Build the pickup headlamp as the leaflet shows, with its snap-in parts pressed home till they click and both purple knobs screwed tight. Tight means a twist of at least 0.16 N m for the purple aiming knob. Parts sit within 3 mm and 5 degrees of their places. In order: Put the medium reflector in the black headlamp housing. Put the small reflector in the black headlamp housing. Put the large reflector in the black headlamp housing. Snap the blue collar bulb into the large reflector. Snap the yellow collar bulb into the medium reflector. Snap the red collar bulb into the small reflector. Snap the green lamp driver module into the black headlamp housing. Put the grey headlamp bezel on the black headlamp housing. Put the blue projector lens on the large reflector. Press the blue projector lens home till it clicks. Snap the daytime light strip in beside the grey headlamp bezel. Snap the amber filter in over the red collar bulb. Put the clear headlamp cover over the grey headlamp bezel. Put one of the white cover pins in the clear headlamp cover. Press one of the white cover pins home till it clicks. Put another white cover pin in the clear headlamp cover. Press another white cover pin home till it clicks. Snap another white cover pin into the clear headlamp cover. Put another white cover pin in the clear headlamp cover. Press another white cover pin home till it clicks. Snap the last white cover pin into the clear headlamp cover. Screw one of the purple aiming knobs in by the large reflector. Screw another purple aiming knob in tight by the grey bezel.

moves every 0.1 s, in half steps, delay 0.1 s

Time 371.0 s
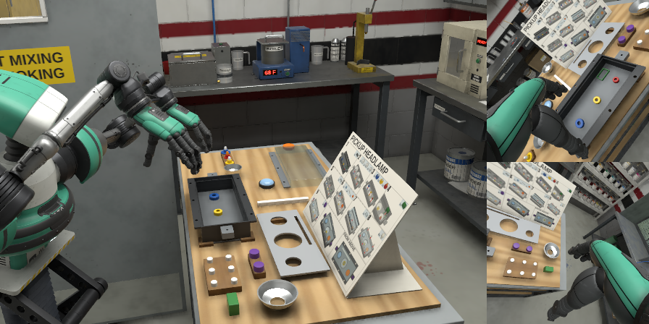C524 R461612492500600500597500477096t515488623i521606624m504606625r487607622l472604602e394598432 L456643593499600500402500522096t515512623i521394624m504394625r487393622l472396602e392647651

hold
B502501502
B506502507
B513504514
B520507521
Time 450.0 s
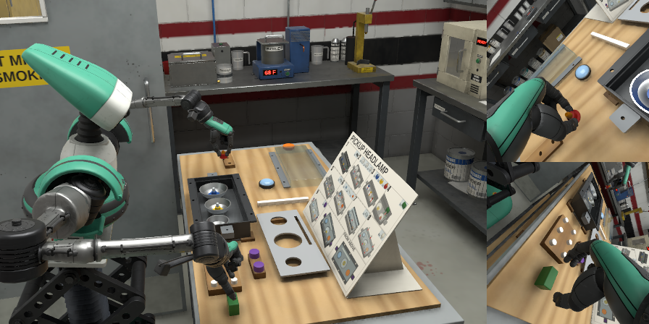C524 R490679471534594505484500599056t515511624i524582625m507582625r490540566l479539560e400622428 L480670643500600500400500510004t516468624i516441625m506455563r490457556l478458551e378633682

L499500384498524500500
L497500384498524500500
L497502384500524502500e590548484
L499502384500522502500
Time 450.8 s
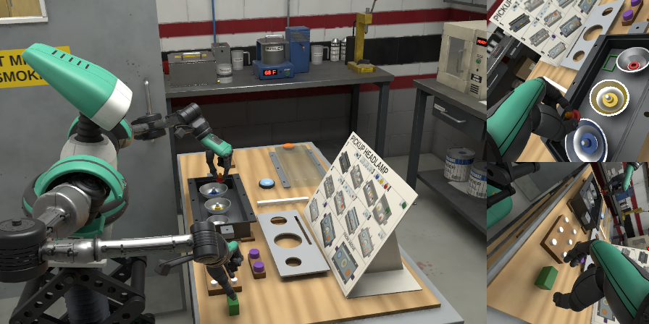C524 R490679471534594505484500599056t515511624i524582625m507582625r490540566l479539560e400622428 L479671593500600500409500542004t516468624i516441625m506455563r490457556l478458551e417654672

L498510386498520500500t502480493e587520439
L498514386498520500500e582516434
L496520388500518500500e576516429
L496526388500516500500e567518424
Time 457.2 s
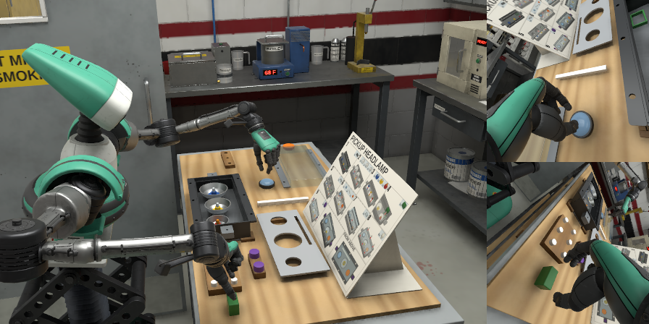C524 R490679471534594505484500599056t515511624i524582625m507582625r490540566l479539560e400622428 L517681630500600499437501577009t515471625i515436625m507456574r490460566l479461559e426656666

hold
hold
hold
R500512500500496500500
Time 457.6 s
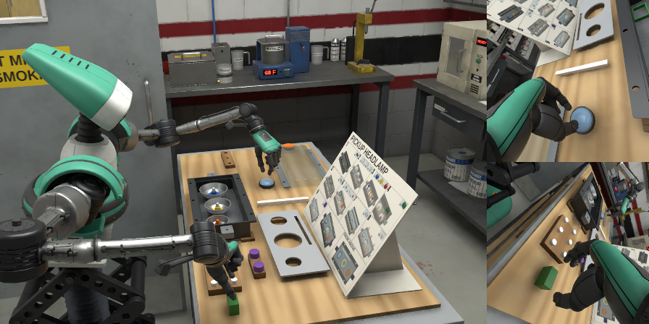C524 R490679471534594505484500599056t515511624i524582625m507582625r490540566l479539560e400622428 L518682630500600500437501577009t515471625i515436625m507456574r490460566l479461559e426656666

R502526500500494500500
R502538498
R500540498500498500500
R500534500
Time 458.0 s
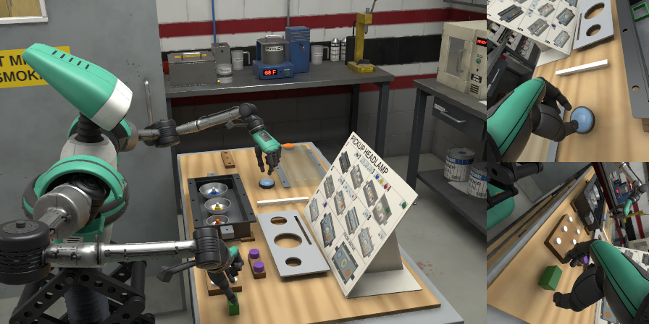C524 R490685470534594506481500598056t515511624i524582625m507582625r490540566l479539560e402624427 L518682630500600500437500577009t515471625i515436625m507456574r490460566l479461559e426656666

R498528502
R500518500
R500510500
R500504500
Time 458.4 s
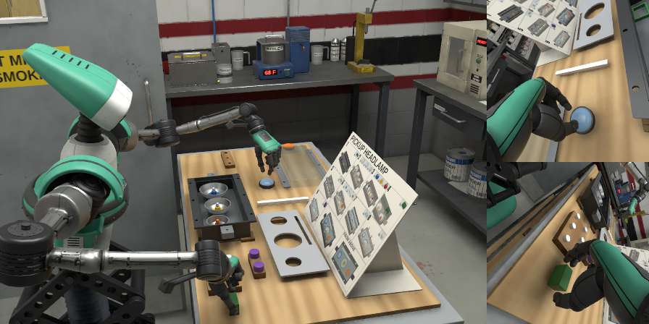C524 R490690470534594506481500598056t515511624i524582625m507582625r490540566l479539560e403624427 L518682630500600500437501577009t515471625i515436625m507456574r490460566l479461559e426656666

hold
hold
hold
Rt500505500i500495500m500495500
hold
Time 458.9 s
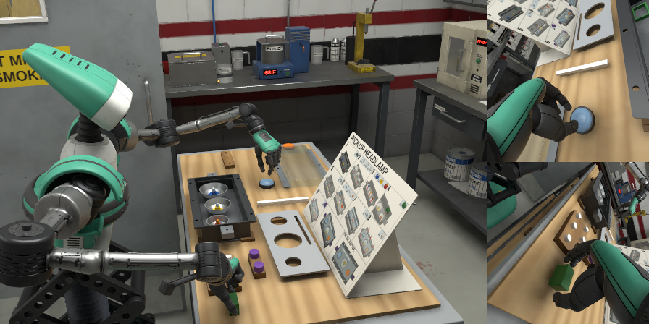C524 R490690471534594506481500598055t515512624i524582625m507581625r490540566l479539560e403624427 L518682630500600500437501577009t515471625i515436625m507456574r490460566l479461559e426656666

Rt500505500i500495500m500495500
Rt500504500i500495500m500495500
Rt500504500i500495500m500495500
Rt500504500i500495500m500495500
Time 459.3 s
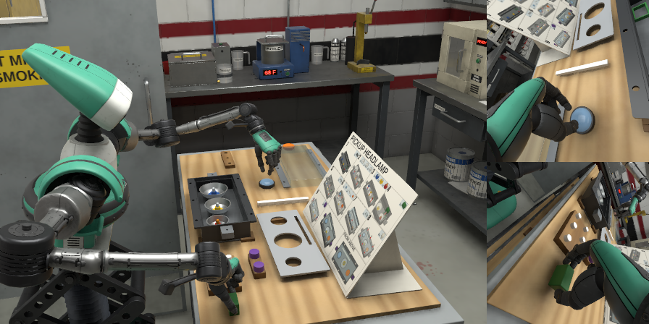C524 R490690471534594506481500598043t515517624i524576625m507576625r490540566l479539560e403624427 L518682630500600500437501577009t515471625i515436625m507456574r490460566l479461559e426656666

Rt500499500i500498500m500498500
Rt500510498i500496499m500496498r500500499l500500499
Rt501521495i499491498m499491497r500500497l500500497
Rt502530492i499487497m499488496l501500497
Rt502528493m499487496r500500497
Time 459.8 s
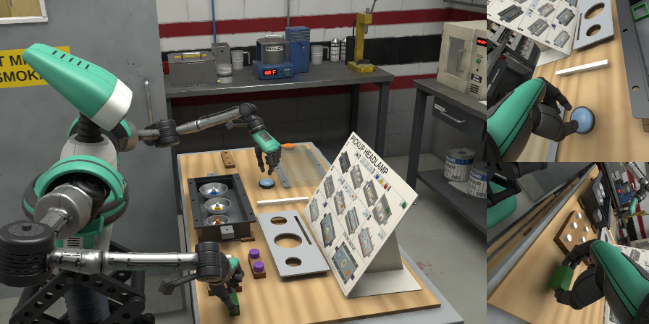C524 R490690471534594506481500598039t515519624i524573625m506573625r490540564l479539558e403624427 L518682630500600500437501577009t515471625i515436625m507456574r490460566l479461559e426656666

Rt502528493i499485497m500486496r500500497l501501498
Rl500500498
Rr500500497l500500498
Rt503528492i498486497r500500497l500500498
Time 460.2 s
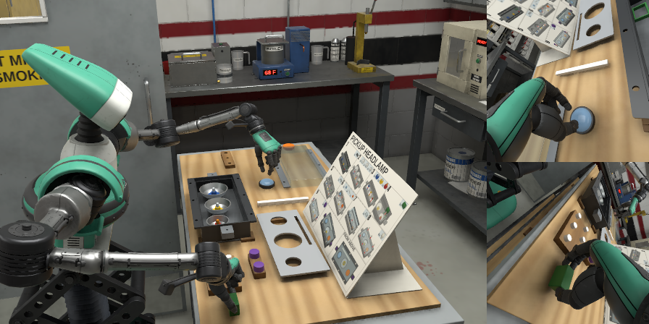C524 R490690471534594506481500598038t515520624i524573625m507573625r490540561l479540555e403624427 L518682630500600500437501577009t515471625i515436625m507456574r490460566l479461559e426656666

R500494502
R499474506r500501497l500501498
R499450518
R499434546
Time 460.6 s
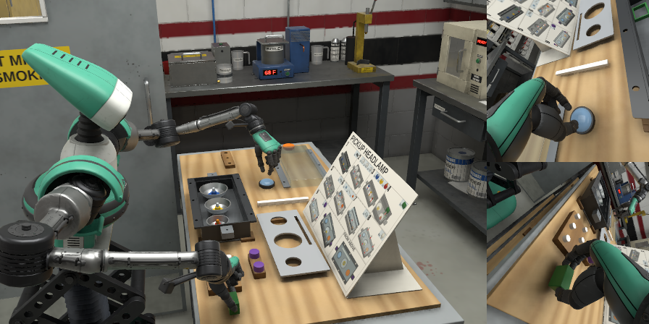C524 R490687471534594507481500598038t515520624i524573625m507573625r491540558l479540553e403624427 L518682630500600500437500577009t515471625i515436625m507456574r490460566l479461559e426656666

R500434575r499501499l500501498
R501442595
R501452604
R501460608502502500500r500502499
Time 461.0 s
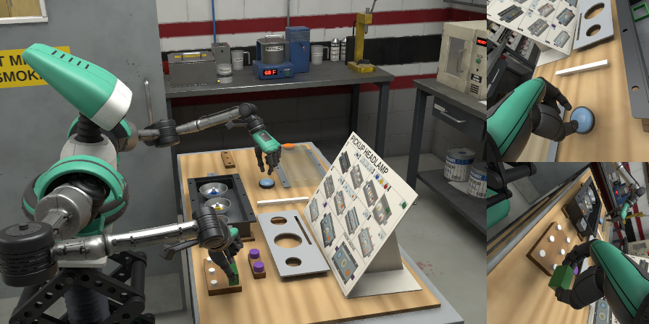C524 R490675487534594506481501598038t515520624i524573625m507573625r490541556l478541551e408626427 L518682631500600500437500577009t515471625i515436625m507456574r490460566l479461559e426656666

R502464610
R502468612
R502472614
R502478614502502500500
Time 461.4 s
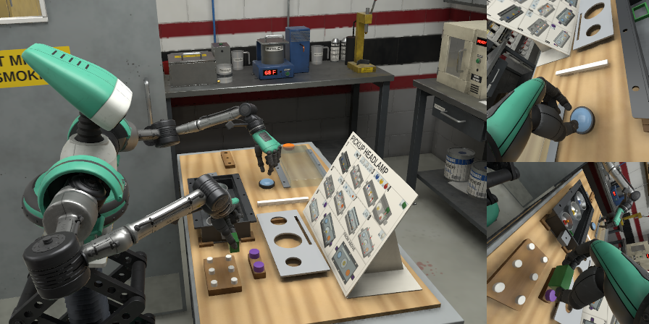C524 R491668509533594506482500598038t515520624i524573625m507573625r490543556l478541551e424636429 L518682630500600500437500577009t515471625i515436625m507456574r490460566l479461559e426656666

R502480614
R502486614e604548556
R502494614500502498500 Le500494502
R502508614
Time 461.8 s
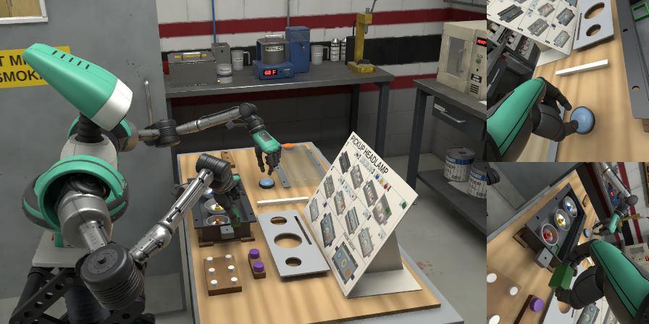C524 R492665532533594506483500598038t515520624i524573625m507573625r490543556l478541551e445646440 L518682630500600500437500577009t515471625i515436625m507456574r490460566l479461559e426656667

R502522610502502500500 L500498502
R503550594
R502570573
R501578545
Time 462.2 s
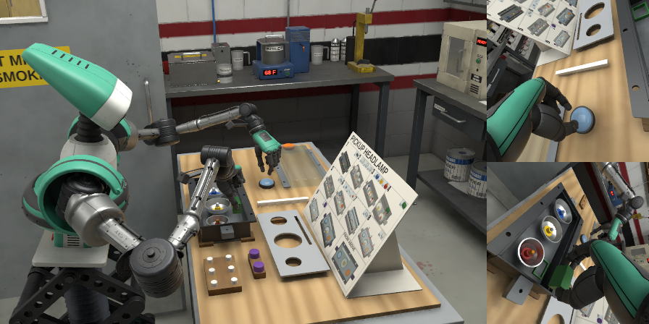C524 R492671553533594505484501599038t515520624i524573625m507573625r490543556l478541551e458653454 L518682631500600500437500577009t515471625i515436625m507456574r490460566l479461559e426656667

R501568520
R499544504
hold
hold
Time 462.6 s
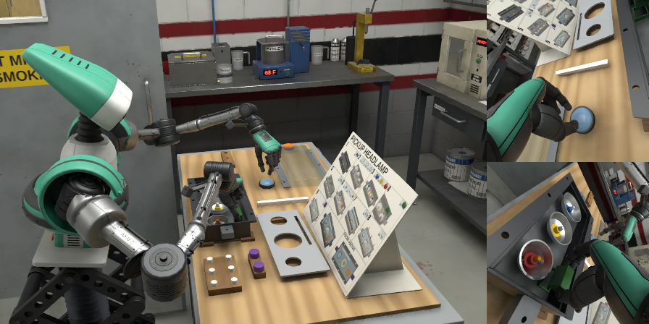C524 R492683558534594505484500599038t515520624i524573625m507573625r490543556l478541551e457657455 L518682631500600500437500577009t515471625i515436625m507456574r490460566l479461559e426656667

hold
R500512502510500487500
R499522504518498477500
R497524504516498478500
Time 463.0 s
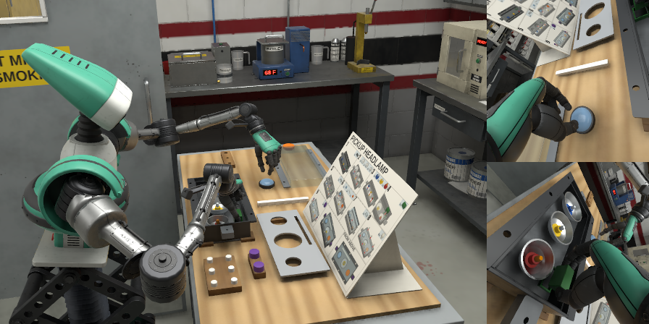C524 R493684558538592509484497599038t515520624i524573625m507573625r490543556l478541551e454658452 L518682631500600500437501577009t515471625i515436625m507456574r490460566l479461559e426656667

R496516499508500489500
R493510495503500496500
R489504490
R490502488498500502500
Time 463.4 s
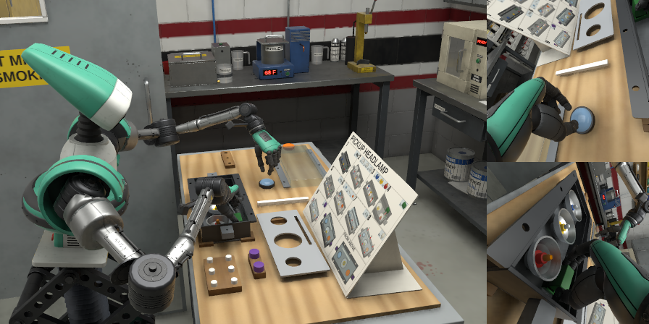C524 R492687558545588515483493598038t515520624i524573625m507573625r490543556l478541551e451659449 L518682631500600500437501577009t515471625i515436625m507456574r490460566l479461559e426656667

R494502489495500505500
R500504498488500512500
R508504503485500518500
R509506506485500518500t505527492i498484496
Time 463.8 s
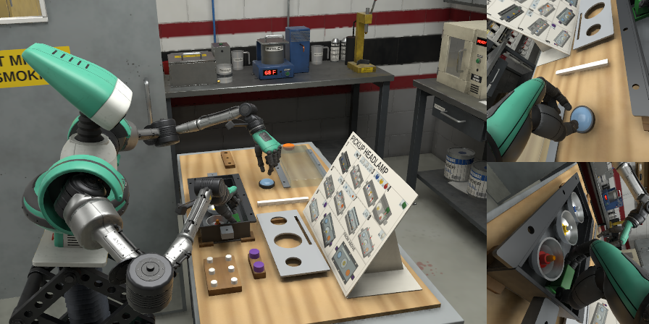C524 R491687557541591511483496598038t514520624i524574626m506574625r490543556l478541551e453659451 L518682631500600500437501577009t515471625i515436625m507456574r490460566l479461559e426656667

R509506506490500513500
R506506503493500507500
R502506502497500504500
hold
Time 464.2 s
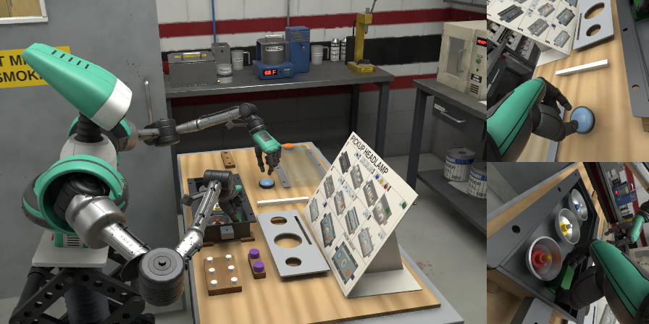C524 R492688558534594505482501598038t516520624i523573625m507573625r490543556l478541551e457659455 L518682630500600500437500577009t515471625i515436625m507456574r490460566l479461559e426656667

hold
R502510500
R502516500
R502520498
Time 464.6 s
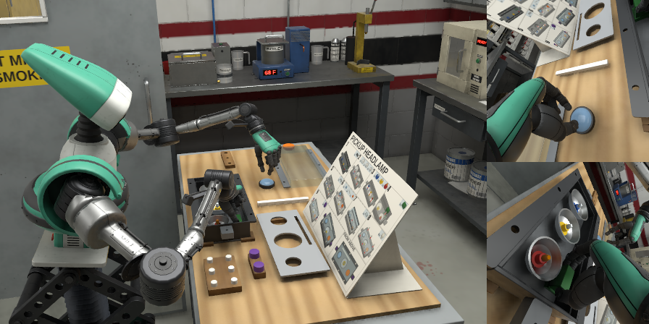C524 R492688558534594505482501598038t516519624i523572625m506572625r490543556l478541551e456659455 L518682630500600500437501577009t515471625i515436625m507456574r490460566l479461559e426656667

R502524498
R502526498
R502528498
Ri499486497
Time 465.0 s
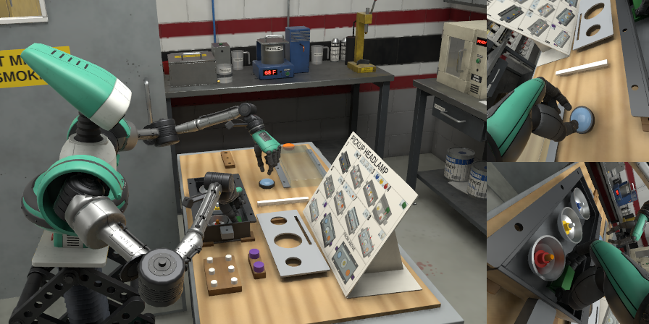C524 R492690558535594506483501598038t515519624i523572625m506572625r490543556l478541551e456660455 L517682631500600500437501577009t515471625i515436625m507456574r490460566l479461559e426656667

R502520498t503529492
R502512498
R502504500
R502502500
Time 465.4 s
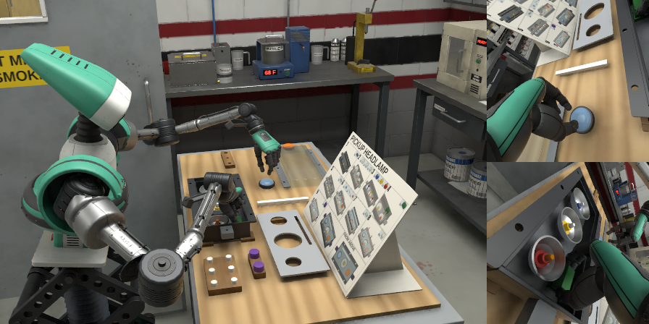C524 R492690558534594505483501598038t515519624i523572625m506572625r490543556l478541551e456660455 L518682631500600500437501577009t515471625i515436625m507456574r490460566l479461559e426656667

hold
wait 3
Lt500501500i500498501m500500501
Lt500510502i500488503m499500512
Lt500524502i502475502m498490532
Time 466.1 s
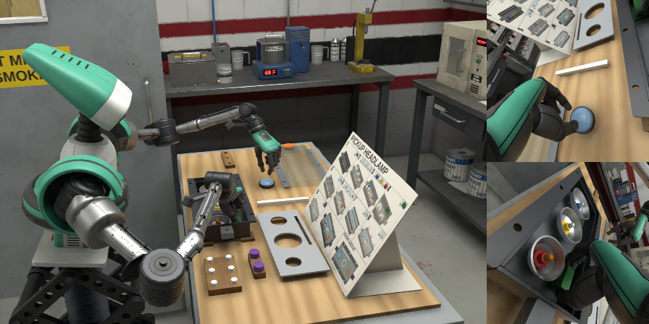C524 R492689558534594505483501598038t515519624i523573625m506572625r490543556l478541551e456660455 L518682631500600500437501577011t515471625i515434626m507456574r490460566l479461559e426656667

Lt500535500i504469500m497464547
Lt500532496i507471496m500446538
Li507482496m501454520
Lm502471503
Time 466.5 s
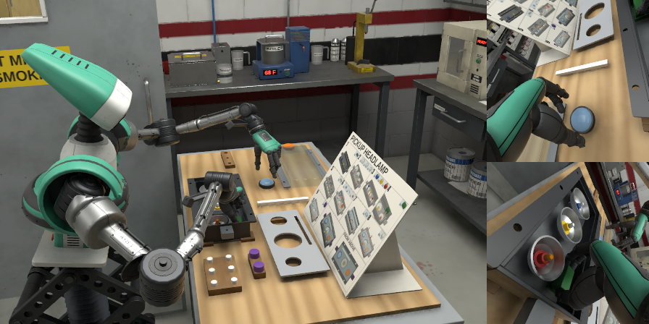C524 R492689558534594505483501598038t515519624i523573625m506572625r490543556l478541551e456660455 L518682631500600500437501577084t515507624i520400626m504416625r490460566l479461559e426656667

Lt500503499m501485499
Lm501491500
hold
hold
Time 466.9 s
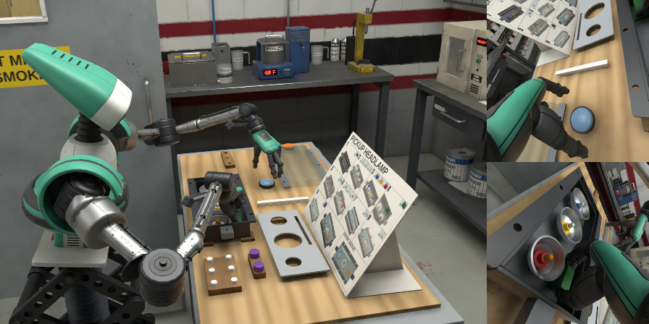C524 R492689558534594505483501598038t515519624i523573625m506572625r490543556l478541551e456660455 L518682631500600500437501577096t515512623i523399626m506394625r490460566l479461559e426656667

R500502500t501520496i499490498m500490497
R500500500t500506499i500497499m500497499
Rt500499500i500501500m500501500
Rt500499500i500502500
R500500502t500499500i500502500m500502500
R499498504t500498500i500502500m500502500
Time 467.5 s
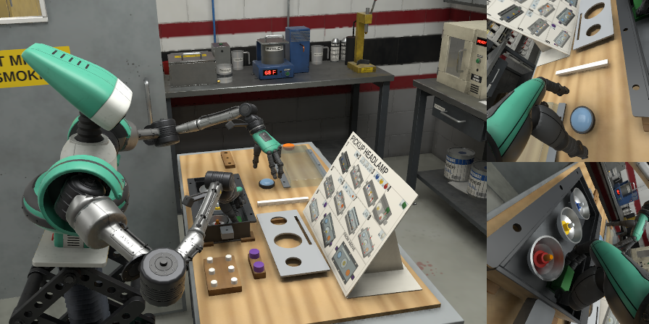C524 R492689558534594505483501598042t515517624i523574625m506574625r490543556l478541551e456660455 L518682631500600500437501577096t515512623i523399626m506393626r490460566l479461559e426656667

R499488504t500494500i500506500m500506500r500499502l500499501
R500476502t500494500i500506500m500507500r500498504l500499503
R502454500r500497505l501498506
R508436499499500504500t500499500r500499506e519472509
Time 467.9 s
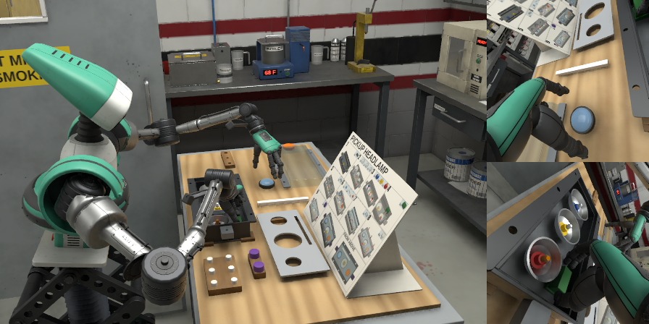C524 R492686559534594505483501598054t515511624i523580625m507580625r490542558l478540553e458658456 L518682631500600500437500577096t515512623i523399626m506393626r490460566l479461559e426656667

R536428492502500514500
R568438483502500523500t500501500r500500504l500500502
R595462477503500529500r500500502l500500502
R607488475503500531500r500500502
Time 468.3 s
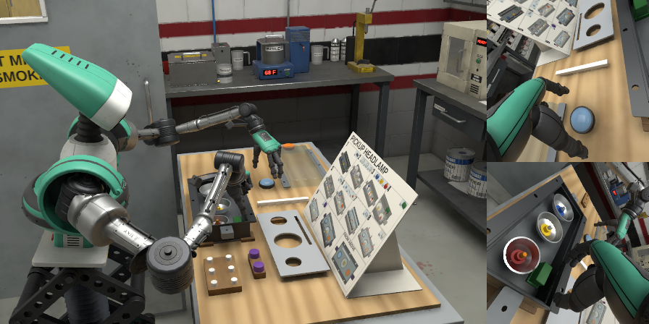C524 R501673557524597506483498598055t515511624i523581625m507582625r490541564l479539557e463654461 L518682631500600500437501577096t515512623i523399626m506393626r490460566l479461559e426656667

R610510473503500531500r500500502l500500502
R603524474501500529500
R580540481501500520500
R551546488500500512500
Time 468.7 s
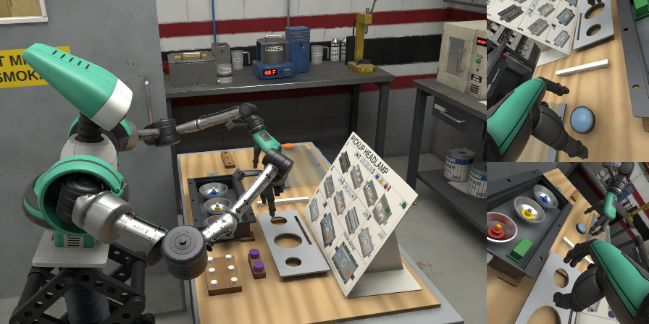C524 R521676552502600508483493598055t515511624i523581625m507582625r490540566l478539559e469654472 L518682631500600500437500577096t515512623i523399626m506393626r490460566l479461559e426656667

R523534494
hold
hold
hold
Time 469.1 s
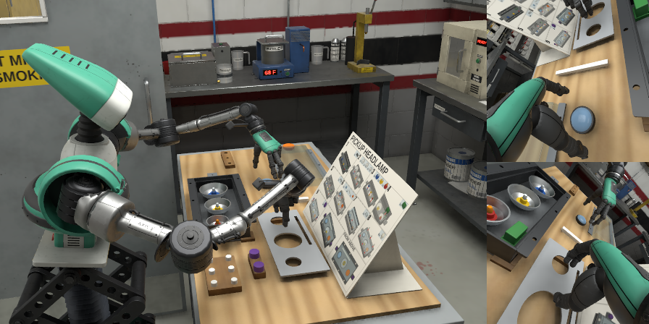C524 R526681551499600508483492598055t515511624i523581625m507582625r490540566l478539560e470654475 L518682631500600500437500577096t515512623i523399626m506393626r490460566l479461559e426656667

hold
hold
R500500500
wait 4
R502514498 Lt500489502i500502500m500505500
R502528498 Lt500484502i500508500m500511500
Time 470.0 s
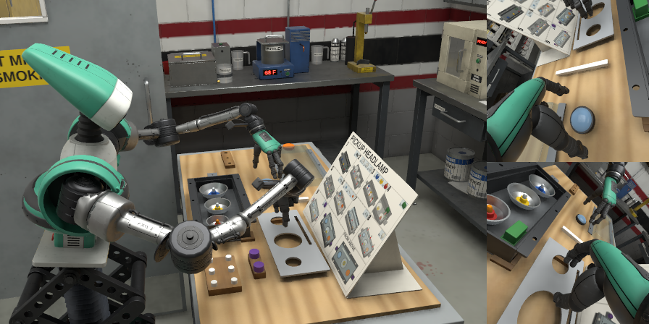C524 R526682551499600508483492598055t515511624i523581625m507582625r490540566l478539560e470655475 L518682631500600500437500577096t515512623i523399626m506393626r490460566l479461559e426656667

R502540500 Lt500485501i500508499m500511499
R502540500 Lt500495500m500511500
R500536500 Lt500497500m500505500
R500526500e497504495 Li501503500m500505500
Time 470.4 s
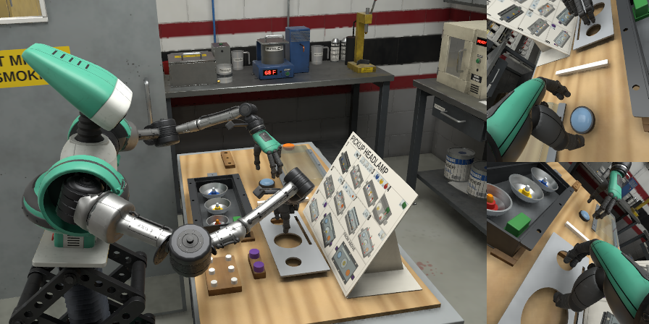C524 R526689551499600508483492598055t515511624i523581625m507582625r490540566l478539560e469658475 L518682631500600500437500577075t515497624i523408625m506407625r490460566l479461559e426656667

R500518500 Lt500495500i500502501m500501500
R500510498 Lt500489500i500505501m500503500r500499499l500499499
Lt500499500i500502500m500501500r500499500l501500500
Lt500493500i500506500m500506500r500499499l500500499
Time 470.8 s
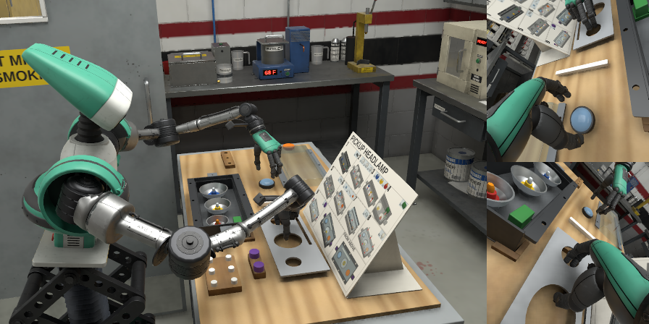C524 R526693550499600508483492598055t515511624i523581625m507582625r490540566l478539560e468658474 L518682631500600500437501577064t515490625i523411626m506410625r490460565l478461559e426656667

R500500500 Lt500506500i500499500m500501500r500500501l500500501
hold
hold
Rt500506500i501495500m500495500
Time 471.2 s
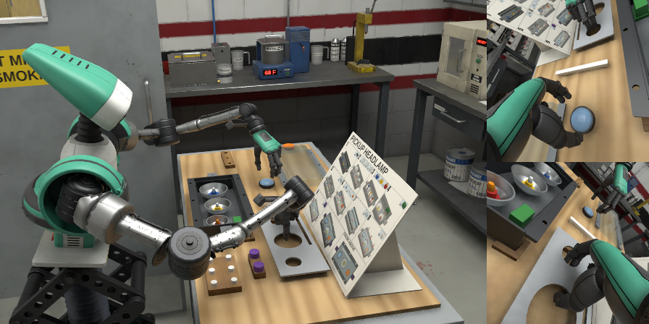C524 R526693550499600508483492598055t515511624i523581625m507582625r490540566l478539560e468658474 L518682631500600500437501577067t515494625i523411626m506412625r490460566l478461559e426656667

hold
Ri500495500m499500500
Rt500504500i500495500m500503500
Rt500504500i499500500
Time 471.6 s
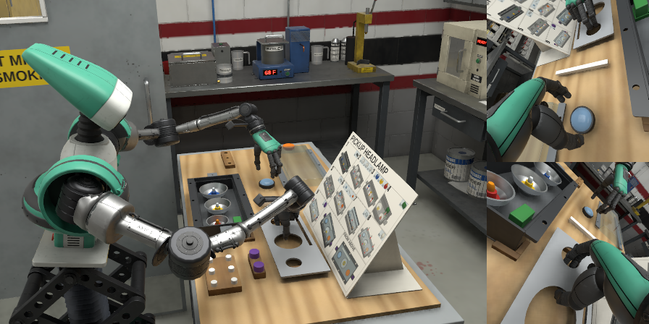C524 R526693551499600508483492598046t515517624i524577625m506579625r490540566l478539560e468658474 L518682631500600500437501577069t515495625i523411626m506411625r490460566l478461560e426656667

Ri500501500
Ri500498500m500497500
Rt501512498i500492499m500492499r500500497l501500498
Rt502521495i499488498m499488498
